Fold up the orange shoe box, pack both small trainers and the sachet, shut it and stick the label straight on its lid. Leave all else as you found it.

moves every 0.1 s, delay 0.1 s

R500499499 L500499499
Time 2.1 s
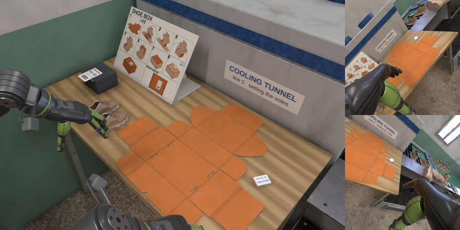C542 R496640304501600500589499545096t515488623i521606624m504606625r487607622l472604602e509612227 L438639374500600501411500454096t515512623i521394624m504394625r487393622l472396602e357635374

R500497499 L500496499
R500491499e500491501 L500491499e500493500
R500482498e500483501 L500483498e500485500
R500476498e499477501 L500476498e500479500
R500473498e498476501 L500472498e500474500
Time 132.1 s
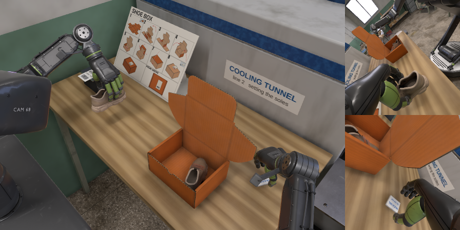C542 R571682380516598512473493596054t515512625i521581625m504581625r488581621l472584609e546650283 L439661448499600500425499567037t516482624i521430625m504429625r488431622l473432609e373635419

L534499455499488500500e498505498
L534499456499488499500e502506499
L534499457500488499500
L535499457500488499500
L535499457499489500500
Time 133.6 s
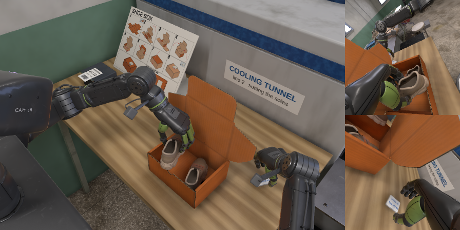C542 R571682380516598512473492596054t515512625i521581625m504581625r488581621l472584609e546650283 L499662390499600500408499538037t515482624i521430625m504429625r487431622l473432609e413645418

hold
hold
hold
hold
L498499500
hold
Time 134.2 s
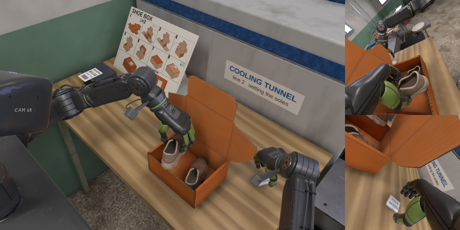C542 R571682380516598512473493596054t515512625i521581625m504581625r488581621l472584609e546650283 L500662390500600500407500538037t515482624i521430625m504429625r487431622l473432609e413645418

hold
hold
L504507504
L508516509
L507522508
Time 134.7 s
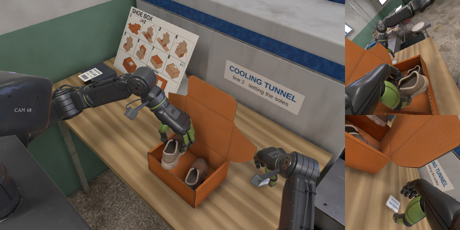C542 R571682380516598512473492596054t515512625i521581625m504581625r488581621l472584609e546650283 L500663391500600500407500538037t515482624i521430625m504429625r487431622l473432609e412646418

L505523505
L502525502
L501525501
L500524501t503481496r500501500
L500522501
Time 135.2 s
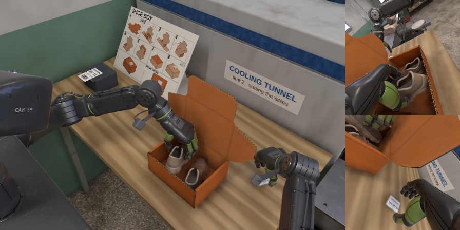C542 R571682380516598512473492596054t515512625i521581625m504581625r488581621l472584609e546650283 L503675394499600500408499538037t513481624i521430626m504429625r488434621l473432609e411651415

L500518501
L499513500
L499509501
hold
hold
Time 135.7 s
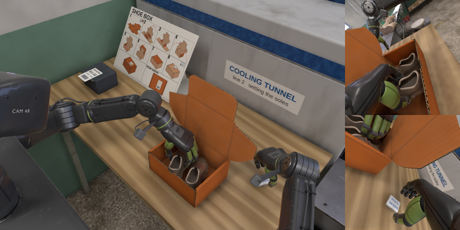C542 R571682380516598512473492596054t515512625i521581625m504581625r488581621l472584609e546650283 L503684393501600500408501538037t516482624i522430626m505430624r487433621l473432609e410655414

R500508501500500499500 L499504502t499485497i499508498m500503499r500501500
R500516501500500498500 L499503502t500495500i500503500m500501500
R499516500499500498500 L499502502t500501500i500499500m500499500r500499500l500499500
R499511500 Lt500503500i500497500m500497501r500496500l500496500
R499509500 L498501502t500504500i500495500m500495501r500494500l500494500
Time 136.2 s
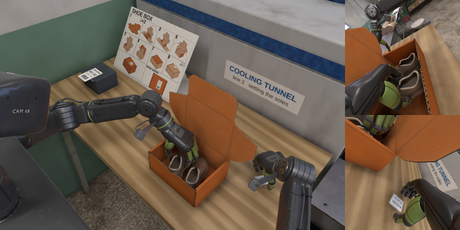C542 R571687380518598512473493596054t515512625i521581625m504581625r488581621l472584609e545652283 L503684394500600500408500538039t517484625i522430626m505430624r487433621l473432609e410655414

R499508499e500501498 L498498501t499507500i500488500m500490501r500489501l500486500
R499506498 L500492500t499503500i500491500m500491501r500489501l500487500
Rt501501500 L502485500500501500500i499495500m500495500
L503473498t499499500e508485505
Rt502501500 L500462494t499499500
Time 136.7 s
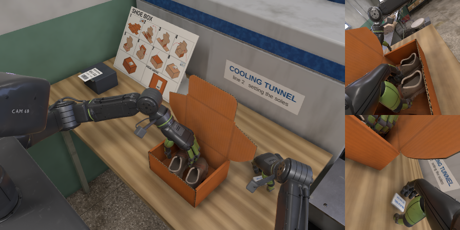C542 R571689380519598511473494596054t513512624i521581625m504581625r488581621l472584609e545652283 L503682394500600500408500539056t516489624i521418626m505419625r487419622l472416610e411654414

Rt502501500 L492460494
Rt502501500 L482466497
L471475504
R499505499 L464483511499500499500
L468489517498497494500
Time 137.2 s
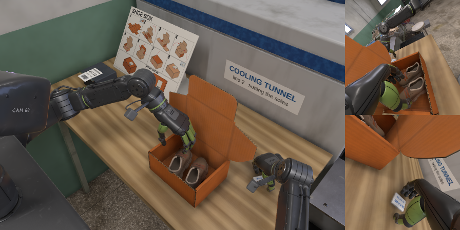C542 R571689380519598511473494596054t514512624i521581625m504581625r488581621l472584609e545651283 L497664393500600500408500539055t515488624i521418626m505419625r487419622l472416610e408646418

Rt503501501 L476492520496493488500
Rt503501501 L481493521495492485500
L482494522495492485500
L482494522496492485500
L481494521496491485500
